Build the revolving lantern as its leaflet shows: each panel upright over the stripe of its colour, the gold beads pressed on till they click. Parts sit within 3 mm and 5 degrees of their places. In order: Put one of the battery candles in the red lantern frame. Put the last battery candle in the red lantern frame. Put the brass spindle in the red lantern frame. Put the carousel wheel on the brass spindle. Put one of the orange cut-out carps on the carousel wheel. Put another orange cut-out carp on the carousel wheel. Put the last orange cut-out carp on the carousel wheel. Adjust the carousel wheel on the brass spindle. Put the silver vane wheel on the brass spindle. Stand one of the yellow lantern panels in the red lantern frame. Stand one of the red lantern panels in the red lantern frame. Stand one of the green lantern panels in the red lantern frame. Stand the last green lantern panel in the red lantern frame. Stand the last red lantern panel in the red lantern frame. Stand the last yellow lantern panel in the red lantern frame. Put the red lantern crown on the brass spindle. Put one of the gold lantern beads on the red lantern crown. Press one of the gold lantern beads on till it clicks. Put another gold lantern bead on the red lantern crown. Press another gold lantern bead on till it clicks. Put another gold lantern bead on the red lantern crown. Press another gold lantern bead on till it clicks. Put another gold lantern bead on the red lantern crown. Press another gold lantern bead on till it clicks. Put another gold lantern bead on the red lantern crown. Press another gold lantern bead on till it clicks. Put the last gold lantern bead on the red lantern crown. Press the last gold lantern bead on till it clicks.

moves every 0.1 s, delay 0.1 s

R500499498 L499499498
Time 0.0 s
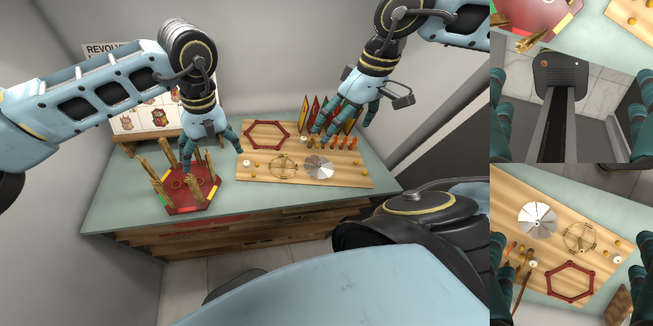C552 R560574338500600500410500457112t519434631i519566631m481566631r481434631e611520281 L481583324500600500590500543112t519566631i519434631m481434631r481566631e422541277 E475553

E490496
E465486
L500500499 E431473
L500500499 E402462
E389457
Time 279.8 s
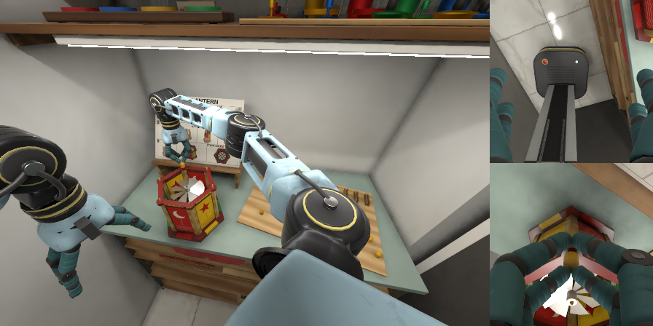C539 R438607393500600500593500536000t519492631i519508630m481508630r481491630e502557350 L436587294500600500550500587112t519566631i519434631m481434631r481566631e413544222 E440539

R501511498
R501512498
R501515498
R500517499r500501501
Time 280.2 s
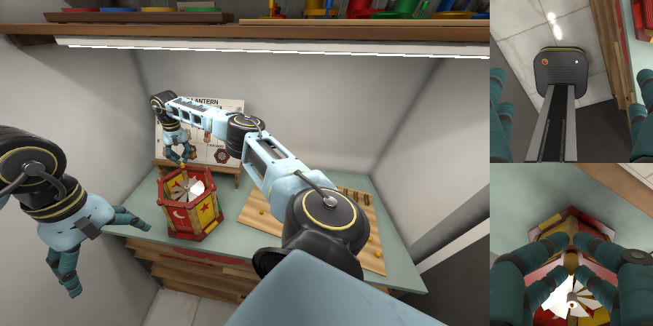C539 R438608393500600500593500536002t519491631i519509631m481510631r481489631e501558351 L436587294500600500550500587112t519566631i519434631m481434631r481566631e413544223 E440539

R500517499501500500500m500499501
R500514499r500502501
R500505500
R500496500t500493500i500507501m500505502r500495502
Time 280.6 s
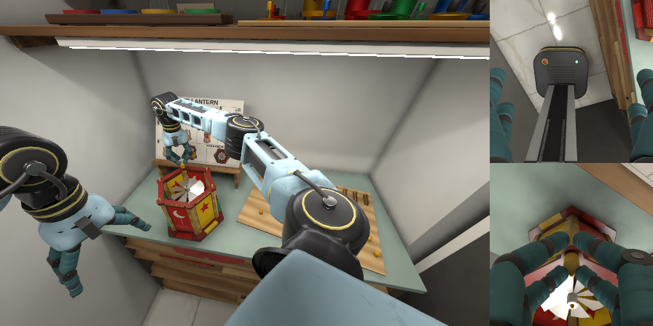C539 R437609394499600500593501536002t519491631i519509631m481511630r481489630e500559351 L436587295500600500550500587112t519566631i519434631m481434631r481566631e412544224 E440539

R500495500t500490499i500510500m500510501r500490501
R501495499i500509500m500511501r500489501
R501495498t500495500m500510500r500490500
Rm500503499r500497499
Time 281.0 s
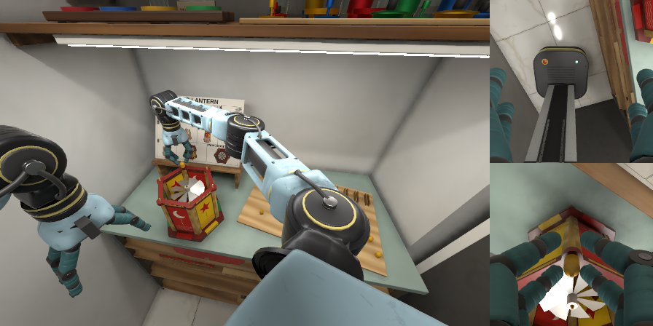C539 R438608393500600500593500536020t519482631i519518631m481520632r481481632e502558350 L436587294500600499550500587112t519566631i519434631m481434631r481566631e413544222 E440539

Rm500499499r500501499
R501500498
R500508499m500498500
R500514499r500501500
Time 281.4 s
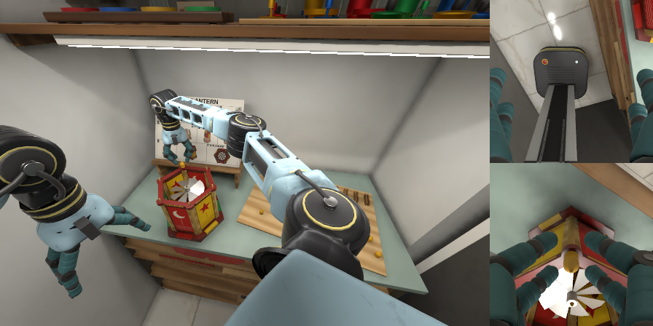C539 R438607393500600501593500536023t519480631i519519631m481521631r481480631e502558350 L436587294500600500550500587112t519566631i519434631m481434631r481566631e413544222 E440539

R501513498
hold
hold
R501500498
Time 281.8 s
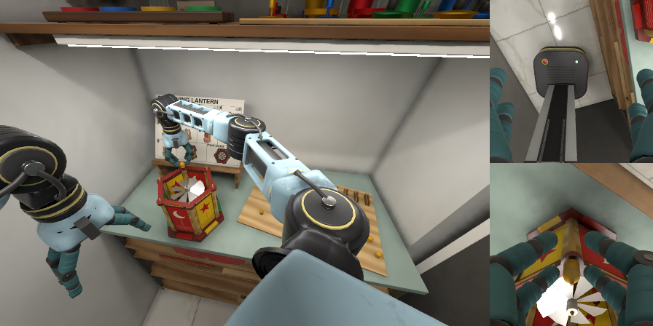C539 R438611393500600501593500536023t519480631i519519631m481520631r481480631e503559350 L436587294500600500550500587112t519566631i519434631m481434631r481566631e413544222 E440539

hold
Rt500505500i500496500m500495500r500504500
hold
Rt500501500i500499500m500499500r500501500
Rt500506498i500491497m500491497r500509497
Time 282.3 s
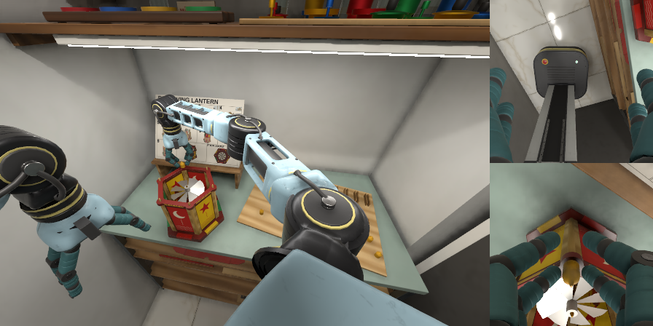C539 R438611393500600501593500536016t519484631i519516631m481516631r481483631e502559350 L436587294500600500550500587112t519566631i519434631m481434631r481566631e413544222 E440539

R501498498t500501500i500499500m500499500r500502500
R501496498
hold
R501496498i500501501m500499500
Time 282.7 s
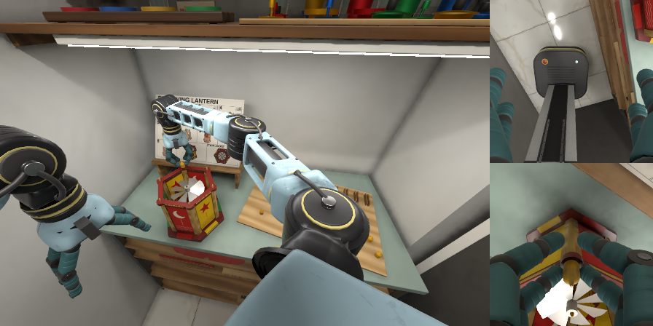C539 R438611393500600501593500536012t519486631i519514630m481516631r481484631e503559350 L436587294500600500550500587112t519566631i519434631m481434631r481566631e413544222 E440539

Rr500502500
hold
Rm500498500r500503500
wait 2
Rt500494500i500505500m500504499r500497499
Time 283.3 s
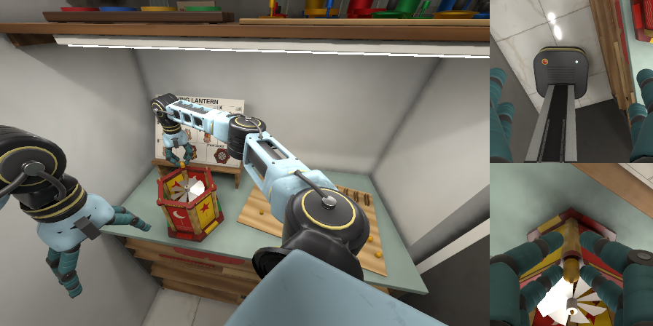C539 R438610393500600501593500536013t519486631i519515631m481516632r481484632e502559350 L436587294500600500550500587112t519566631i519434631m481434631r481566631e413544222 E440539

Rr500496499
Rm500505499r500496499
Rm500502500
hold
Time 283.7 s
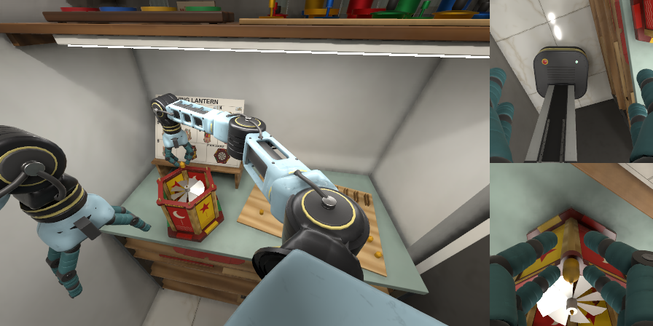C539 R438610393500600501593500536024t519480631i519520631m481520631r481480631e502559350 L436587294500600500550500587112t519566631i519434631m481434631r481566631e413544222 E440539

hold
R502494497
R504485497
R511475495500502500500
R524470492500504500500
R539474488500507500500t500498500i500503500m500503500r500498500
